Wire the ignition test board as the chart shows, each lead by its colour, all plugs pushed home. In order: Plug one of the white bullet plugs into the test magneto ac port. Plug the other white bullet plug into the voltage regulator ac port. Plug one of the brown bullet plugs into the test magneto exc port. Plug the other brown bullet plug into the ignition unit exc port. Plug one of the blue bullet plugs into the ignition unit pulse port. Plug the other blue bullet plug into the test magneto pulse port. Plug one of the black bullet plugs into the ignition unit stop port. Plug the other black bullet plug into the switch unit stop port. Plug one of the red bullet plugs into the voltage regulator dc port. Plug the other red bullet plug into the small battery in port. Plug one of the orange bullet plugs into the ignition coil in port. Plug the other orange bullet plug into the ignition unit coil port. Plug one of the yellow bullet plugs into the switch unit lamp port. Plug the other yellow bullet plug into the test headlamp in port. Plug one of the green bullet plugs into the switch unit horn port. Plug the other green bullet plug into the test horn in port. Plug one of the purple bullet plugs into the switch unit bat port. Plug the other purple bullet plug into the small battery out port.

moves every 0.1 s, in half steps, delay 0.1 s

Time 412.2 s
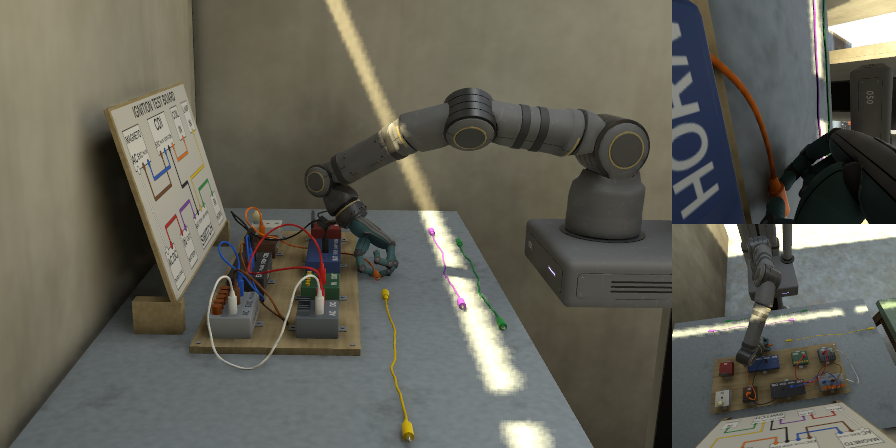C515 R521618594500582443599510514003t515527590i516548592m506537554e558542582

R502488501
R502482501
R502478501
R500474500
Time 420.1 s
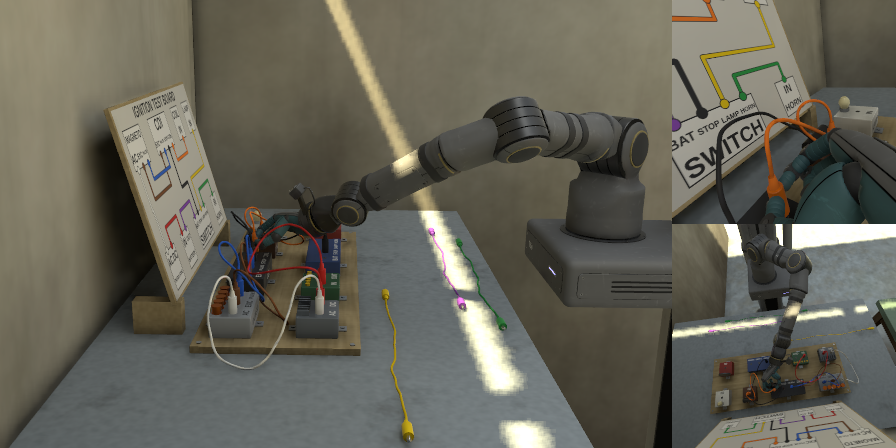C515 R463603593421558480475498597003t515527591i516548592m506538552e571542549

hold
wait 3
R502510501
hold
hold
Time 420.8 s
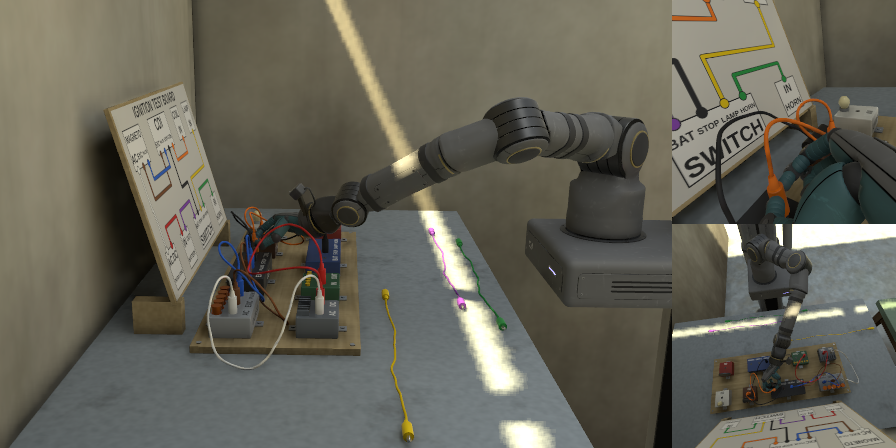C515 R463603593421557480475498597003t515527591i516548592m506538552e571542549

R499510502
hold
R499512502
hold
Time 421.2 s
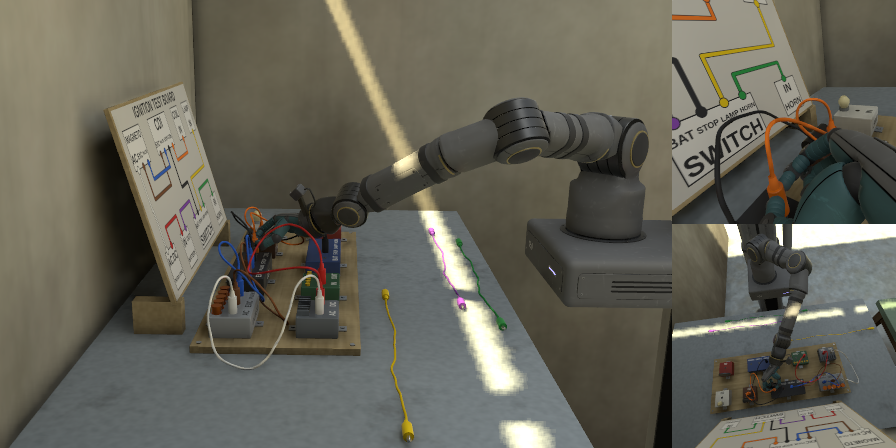C515 R463603593420557480475498597003t515527591i516548592m506538552e571542549

hold
R500506500t500516491i503484490
R500502500500500500500t500506497i501494497
R500500500t500499500i500501500
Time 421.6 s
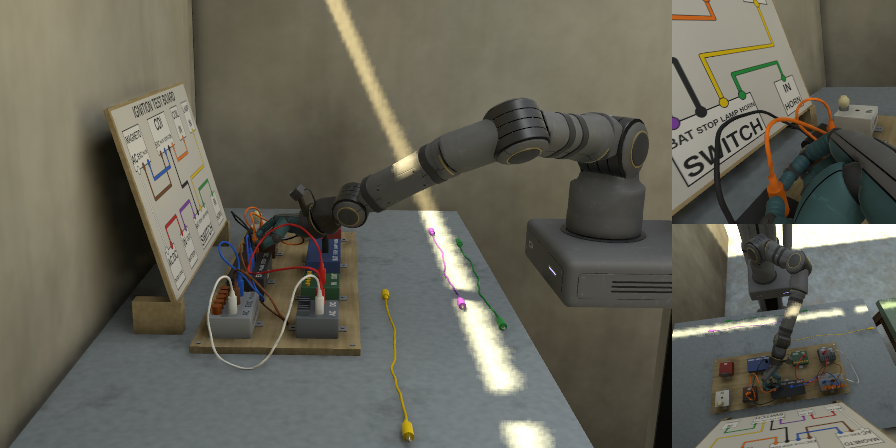C515 R463603593421557480475498597003t515527591i516548592m506538552e571542549

R499496502501498498500t500498500
R499494502505494489500t500498500i500502500
R498492503511490476500t500497500i500503500
R499490502514486466500t499495500i499506500m500500502
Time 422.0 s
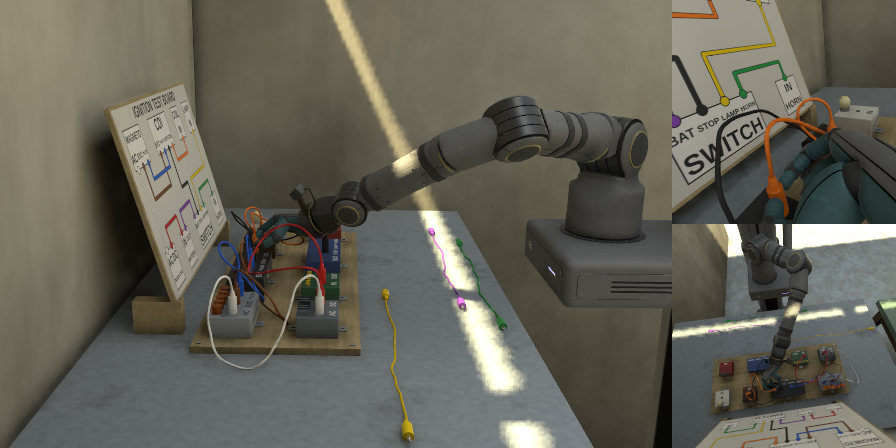C515 R463603593422559480473498596006t515525591i516550592m506538552e571541549

R499488502517484459500t499497500m500499505
R499488502516482456500t499500500
R497486501516482456500t500502500i500501499m500500505
R498486503516482456500i500500499m500500505
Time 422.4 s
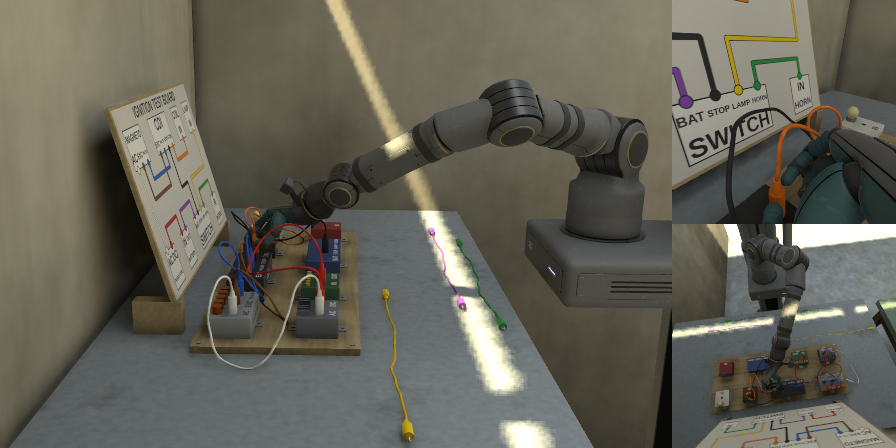C515 R463602593438576480465496594011t514523591i515555592m506537557e570536554

R498486503518482457500m500500505
R498488503518482457500
R497488501518480457500
R497486501515482457500
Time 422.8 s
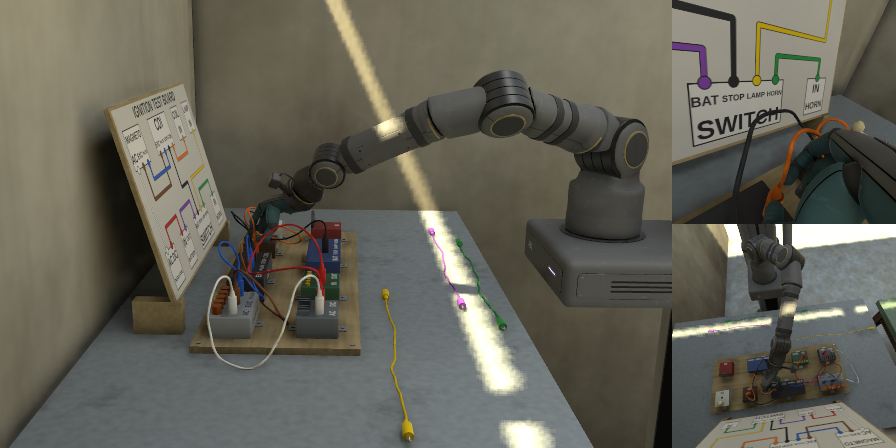C515 R463601593459589483456497589010t515524591i515555591m506537562e568533559

R499486502517482459500
R499490502512488470500
hold
hold
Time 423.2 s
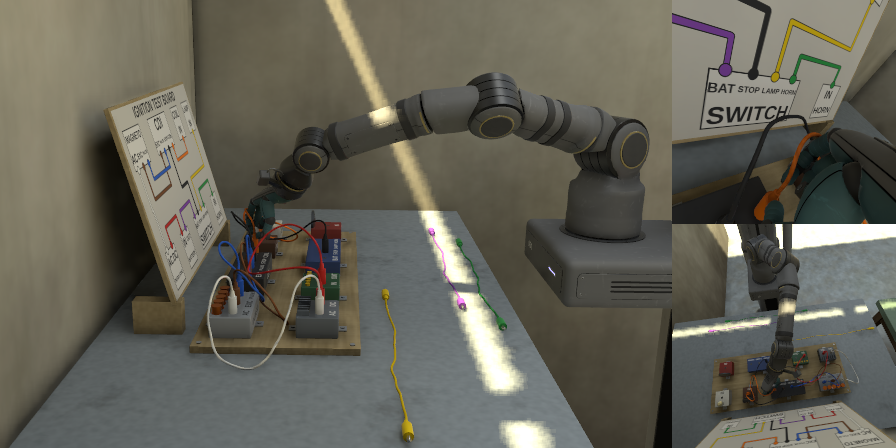C515 R464599593477597487448499585010t515524591i515555591m506537562e565534564

hold
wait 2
R497498501t500504500i500495500
R496498500
Rt500504500i500495500
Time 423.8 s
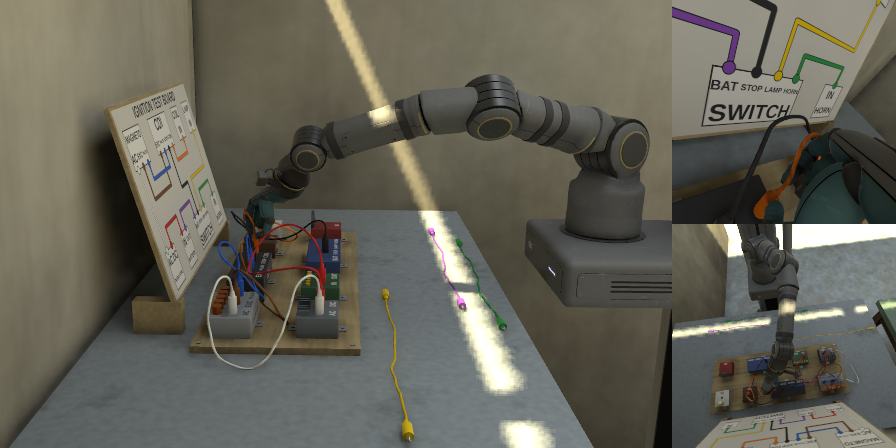C515 R464599593480597488447500585008t515525591i515554591m506537562e564535565

Ri501495500
Ri501495500
Rt500502500i501495500
R503500502t500503500i500495500
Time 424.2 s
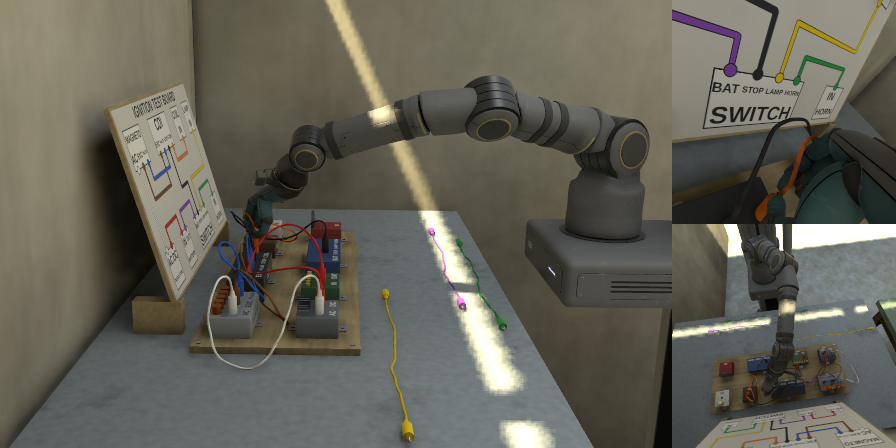C515 R463599593480597488447500585001t515528591i516547592m506537562e564535566

R505502503t500504500i500495500
R505504503t501504497i501496497
R503508502t502515491i503487490m500500498
R499510502t503523484i505480483m500500497
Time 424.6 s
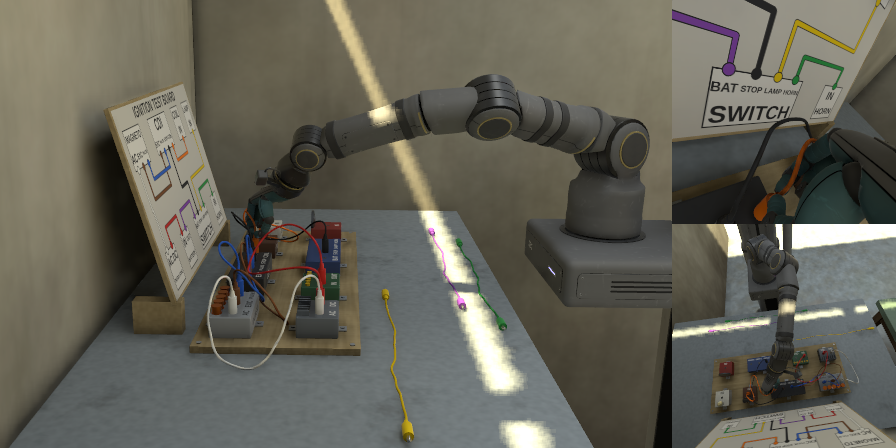C515 R464599593480597488447499585000t515529591i516544592m506537562e564535565

R499510502t503525483i505478481
R499514502m500500497
R500516500
R500520500m500500497
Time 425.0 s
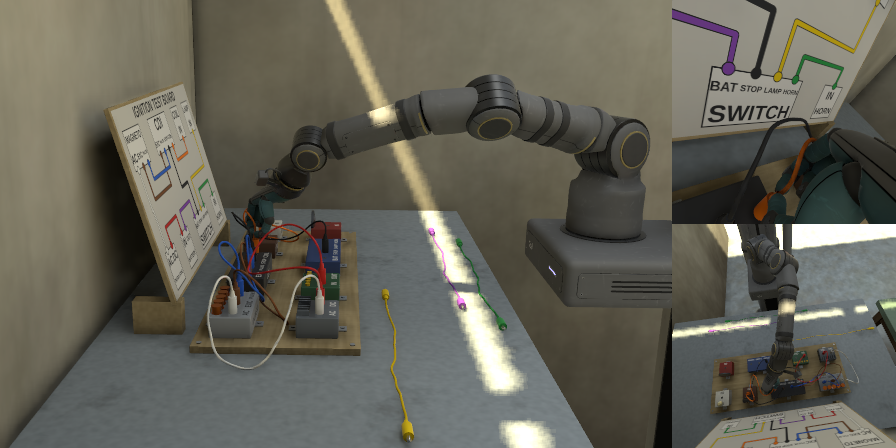C515 R463599593480597488447499585000t515530591i516545592m506537559e564535565

R500522500
R500524500
R499526502499500497500m500500498
hold
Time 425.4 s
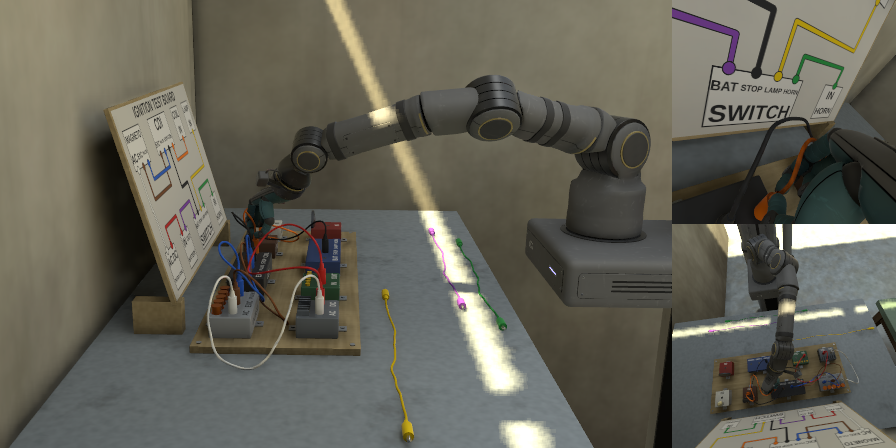C515 R463600593479597488447499585000t515530591i516545592m506537556e564535565

hold
R502526501m500500498
hold
hold
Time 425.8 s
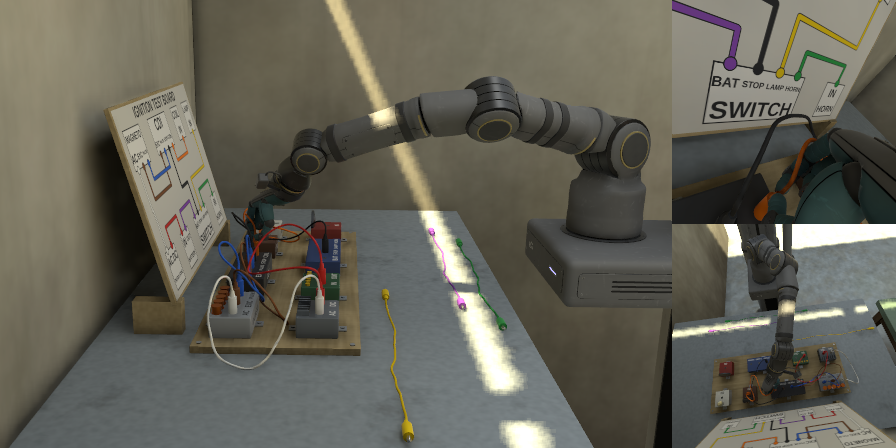C515 R463601593480597488447499585000t515530591i516545592m506537554e564536566

hold
R500514500500500500500i505478481m500501499
R500508500t502518489i503485488m500500502
R500504500t500504497i500499496m500500505
R501500503t499494500i498511499m500498507
R506494506t499491501i498512500m500499507
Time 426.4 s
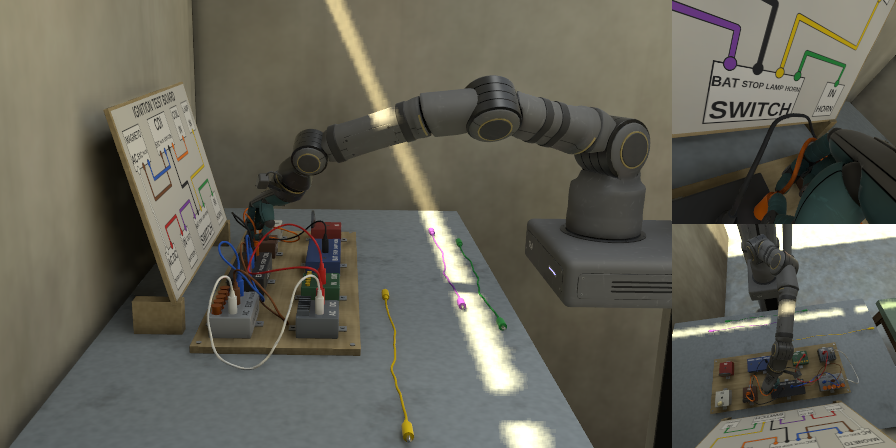C515 R464601593479597488447499585000t515530590i516545591m506537555e564535565

R514484511t499489502i498512501
R525468513t500495500i499504500
R532450513i500501500
R533420507509494494500t500501499
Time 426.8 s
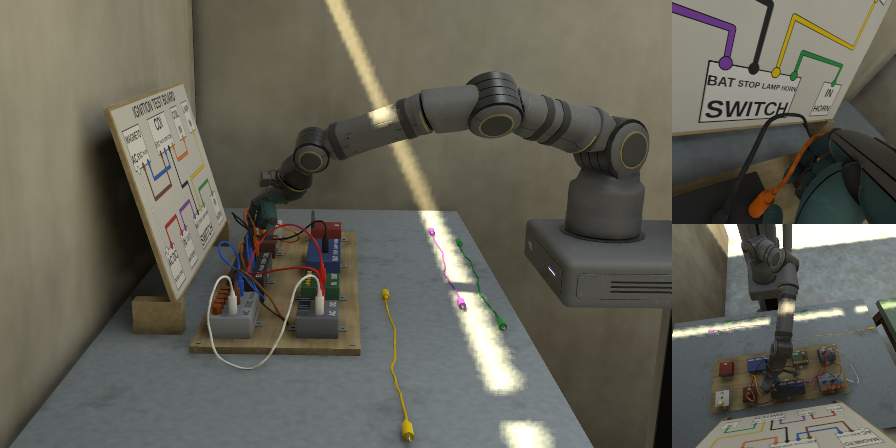C515 R465599594480597488447499585013t514521591i514558591m506536562e565533565

R533394497519488486500t500501500
R531378489530482479500i500500501
R535374482535478475500
R549384472538474474500
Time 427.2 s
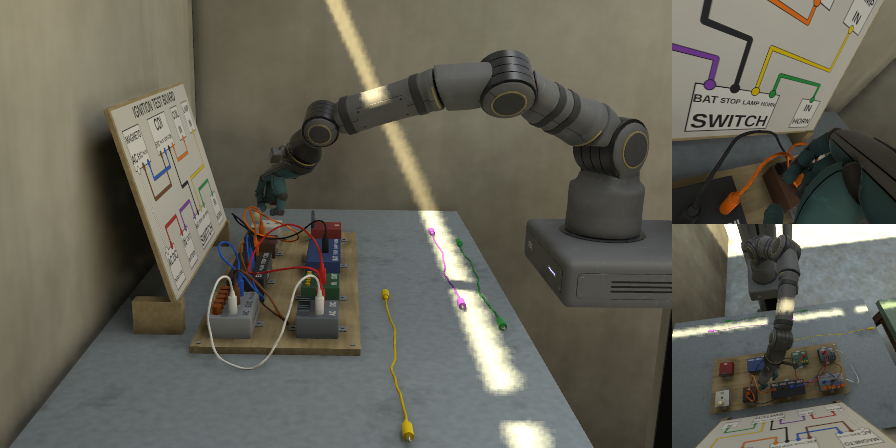C515 R470586594485599494443496582012t514522590i514557591m506536562e570524563

R566396464538474474500i500499500
R584418454538472474500
R597440448538472474500
R607462443538470474500
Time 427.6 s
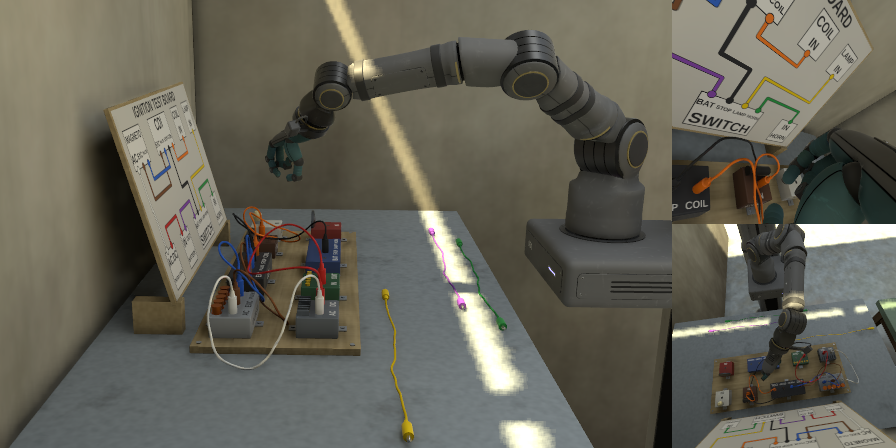C515 R479569590497599513431489572012t514522591i514557592m506536562e578516558

R613480441537468476500
R617498439537466476500
R617516439537466476500
R611536440536466478500
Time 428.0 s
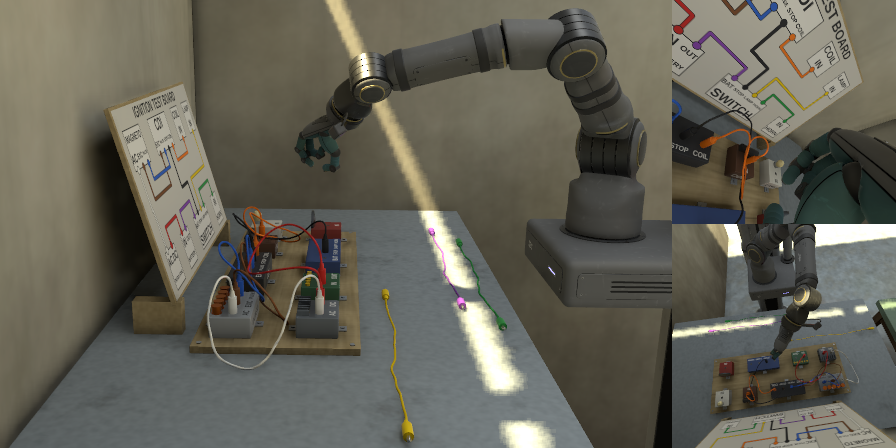C515 R496564582505595532419486557012t514522591i514557592m506536562e593508551

R605554443536466478500
R592576452534466479500
R578594459533464478500
R560612469533464478500
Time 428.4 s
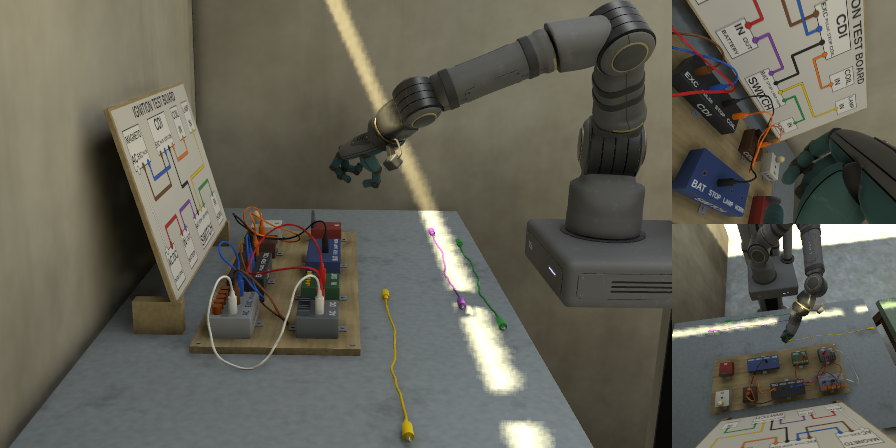C515 R510569574508587548410486541012t514522591i514557592m506536562e607507545

R544622476533462478500
R532630483533462478500
R526632486532462480500
R523628491528466482500
